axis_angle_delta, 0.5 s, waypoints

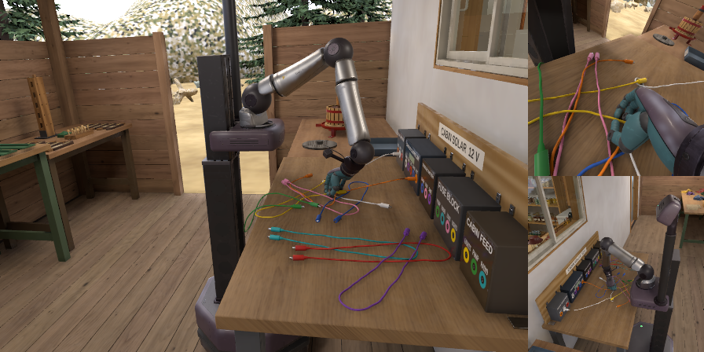R 330 -139 795, -33 -9 -94, -26 97 0, 0, tips 18 34 105, 19 53 107, 7 43 74, -10 40 66, -22 39 59. Base. Camera 321 -1429 1309, -16 93 -32, 99 15 -5

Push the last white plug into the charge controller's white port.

position: 0.0 -0.1 -0.2; rotation: -0.85 0.03 -0.53 0.2; gripper: 0.1; thumb: 0.0 0.4 -0.1; index: 0.1 -0.6 -0.2; middle: 0.0 0.0 -0.2; ring: 0.0 0.0 -0.1; little: 0.0 0.0 0.0
base: 0.1 0.0 0.0
